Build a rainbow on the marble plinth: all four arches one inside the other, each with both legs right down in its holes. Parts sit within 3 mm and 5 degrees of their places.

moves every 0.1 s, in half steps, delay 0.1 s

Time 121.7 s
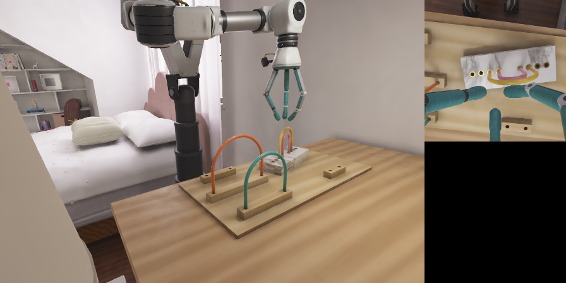C516 R555534426501600500599499515026t500481700i517510699m484509700e466469400

R443472386500512500500
R440476384499512502500
R440482384499512502500
R440486383498512500500
R440492384500510500500
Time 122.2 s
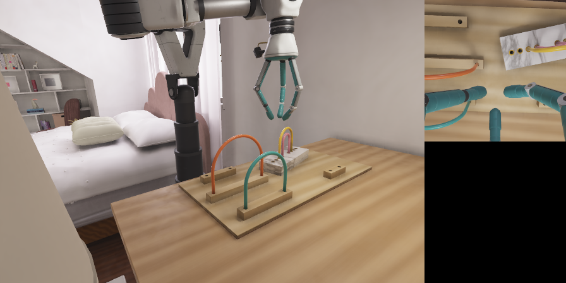C516 R542529399500600500600500506026t500481700i517510699m484509700e449464394

R440498384500510500500e442484489
R444506392500510500500
R448516401498510500500
R460528423498508500500
R471536445498506500500
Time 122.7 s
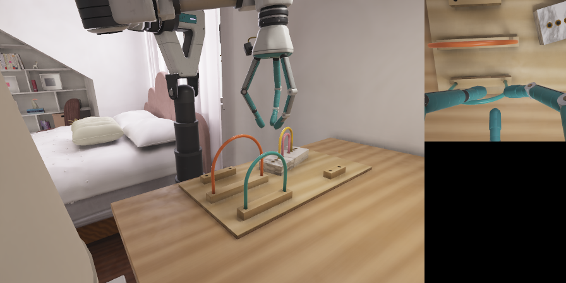C516 R531530378500600501600500499026t500481700i517510699m484509700e440462392

R483540469
R491538486
R497524497
R500512502
hold
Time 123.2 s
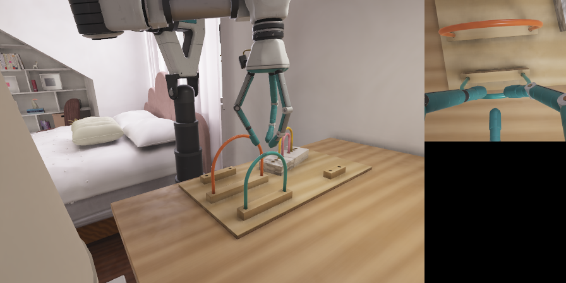C516 R527537370500600500600500497026t500481700i517510699m484509700e438465393

hold
hold
R501512504
R501526504
R501536504
